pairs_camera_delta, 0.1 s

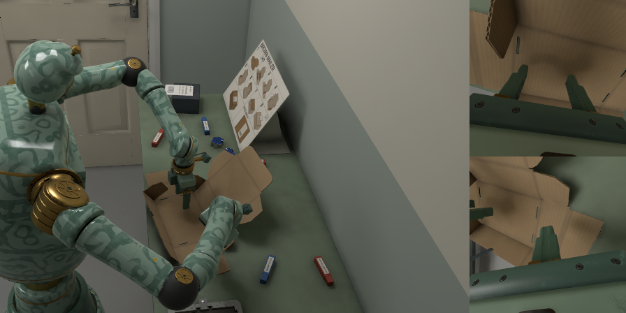R -62 233 1575, -18 42 89, 68 71 -20, 0. L -169 134 1743, -8 78 62, 38 60 -71, 64. Base. Camera 1245, 8 -78 -62

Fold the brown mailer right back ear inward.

R: position x=+38 y=+1 z=+4 rotation rx=+7.2 ry=-8.5 rz=-9.4 | L: position x=-2 y=+22 z=+18 rotation rx=-0.1 ry=+0.2 rz=-0.1 | base forward=+0 left=+0 turn_left=+0.0
